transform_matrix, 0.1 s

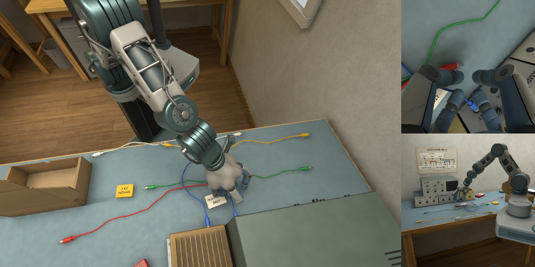R 594 -191 73, 50 11 -86, 75 -56 36, 26, tips 0 -22 157, 22 0 157, 0 23 158, -22 0 157. Base. Camera 606 -381 664, -33 41 -85, 79 61 -1
matrix: 0.445 0.745 0.497 0.594 0.819 -0.563 0.110 -0.191 0.361 0.358 -0.861 0.073; gripper: 0.026; thumb: 0.000 -0.022 0.157; index: 0.022 0.000 0.157; middle: 0.000 0.023 0.158; ring: -0.022 0.000 0.157
base: 0.000 0.000 0.000

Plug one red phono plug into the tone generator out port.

matrix: 0.489 0.754 0.438 0.597 0.814 -0.575 0.083 -0.183 0.314 0.316 -0.895 0.060
